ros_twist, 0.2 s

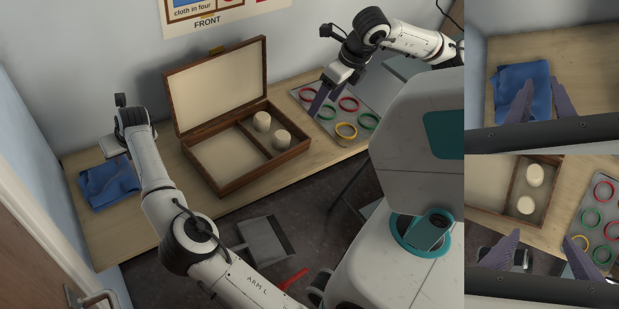R 408 -264 1013, 21 -1 -98, -7 -100 0, 82. L 748 166 894, 47 -3 -88, -24 -97 -9, 33. Base. Camera 129 434 1652, 41 -48 -77, -75 -67 2

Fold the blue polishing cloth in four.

right_twist: {linear: {x: 0.000, y: 0.000, z: 0.000}, angular: {x: 0.00, y: 0.00, z: 0.00}}
right_gripper: {position: 0.082}
left_twist: {linear: {x: -0.002, y: -0.004, z: -0.025}, angular: {x: 0.00, y: 0.00, z: -0.06}}
left_gripper: {position: 0.033}
cmd_vel: {linear: {x: 0.000, y: 0.000}, angular: {z: 0.00}}
